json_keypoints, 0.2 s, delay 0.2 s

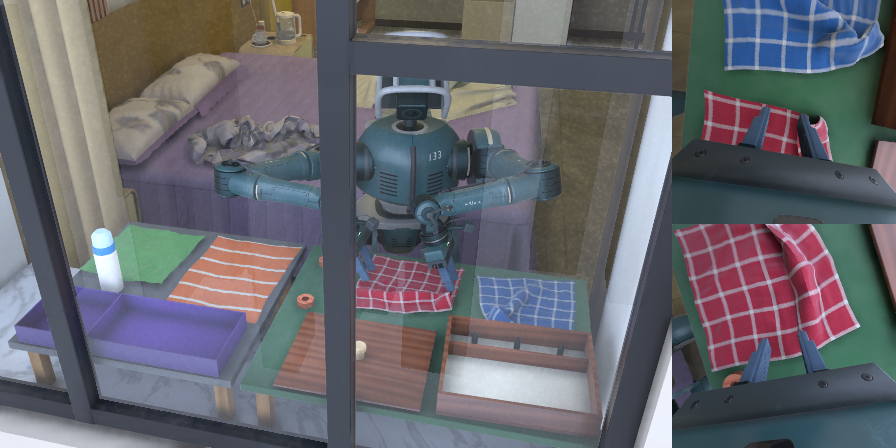R 380 -134 41, 16 39 -91, 93 -36 1, 39. L 431 74 41, 12 35 -93, 95 -32 0, 39. Base. Camera 1857 -214 1053, -86 0 -51, 1 100 -1
{"right": {"points": [361.2, -181.1, 149.8, 352.5, -123.2, 41.0, 407.7, -144.4, 41.4]}, "left": {"points": [416.5, 32.1, 152.7, 459.1, 65.1, 41.5, 403.3, 83.7, 41.2]}, "base": [0.0, 0.0, 0.000]}

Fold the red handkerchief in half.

{"right": {"points": [355.2, -182.1, 141.9, 346.4, -124.2, 33.0, 401.7, -145.4, 33.4]}, "left": {"points": [416.2, 30.6, 142.6, 458.7, 63.7, 31.4, 402.9, 82.3, 31.2]}, "base": [-0.2, 0.0, 0.000]}
